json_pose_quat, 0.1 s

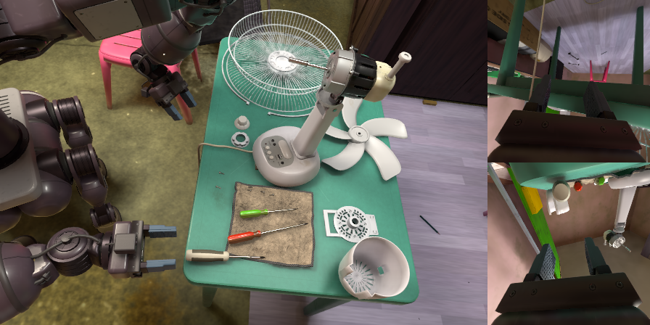R 602 369 830, 36 93 -6, -93 36 -1, 51. L 179 545 690, 61 35 -71, -49 87 1, 56. Camera 788 368 1447, -42 30 -86, 43 90 10
{"right": {"position": [0.602, 0.369, 0.830], "rotation": [0.566, -0.414, 0.599, 0.386], "gripper": 0.051}, "left": {"position": [0.179, 0.545, 0.690], "rotation": [0.370, -0.234, 0.894, 0.100], "gripper": 0.056}}

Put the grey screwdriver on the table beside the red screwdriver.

{"right": {"position": [0.594, 0.349, 0.843], "rotation": [0.566, -0.414, 0.598, 0.388]}}
